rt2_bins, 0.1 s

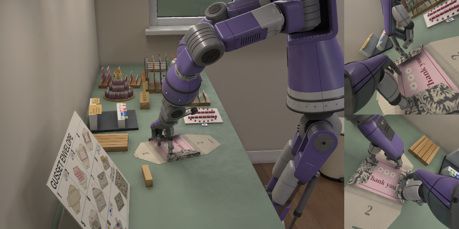R 427 14 59, -42 -9 -90, 80 43 -41, 0, tips 33 78 94, 29 110 121, 5 40 64, -10 38 59. L 457 140 23, -2 2 -100, -68 73 3, 49, tips 16 -3 124, 15 -89 125, 6 -44 74, -10 -40 66. Base. Camera 104 1533 730, 21 -90 -37, -97 -22 -1

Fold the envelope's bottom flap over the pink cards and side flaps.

0 121 126 134 118 135 120 255 128 128 128 128 128 128 128 128 128 128 128 128 128 128 128 128 128 128 167 127 127 128 128 128 128 128 128 128 128 128 128 128 128 128
